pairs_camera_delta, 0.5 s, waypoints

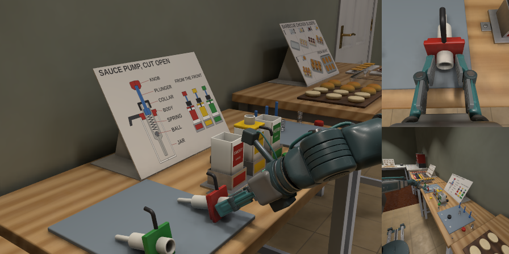R 76 150 802, -62 46 63, 60 -24 76, 32. Base. Camera 425, -1 -96 -29

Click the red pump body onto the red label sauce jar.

position x=+0 y=+0 z=+0 grip=-32 | base forward=+0 left=+0 turn_left=+0.0
